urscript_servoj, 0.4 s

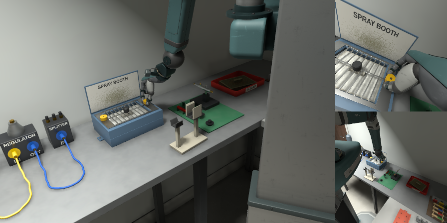R joints -71 78 87 -26 28, 225 577 89, -23 20 -95, 66 75 0, 8, tips 12 31 124, 17 63 125, 7 45 62. Torso joints 950. Camera -653 119 590, 80 33 -49, 35 -94 -7
servoj([-1.2422, 1.3638, 1.5268, -0.4585, 0.4948])
rq_move(234)
set_thumb([0.012, 0.031, 0.124])
set_index([0.017, 0.063, 0.125])
set_middle([0.007, 0.045, 0.062])
set_torso([0.950])

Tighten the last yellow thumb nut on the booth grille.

servoj([-1.2213, 1.3933, 1.5816, -0.6378, 0.7514])
rq_move(255)
set_thumb([0.025, 0.057, 0.114])
set_index([0.019, 0.040, 0.115])
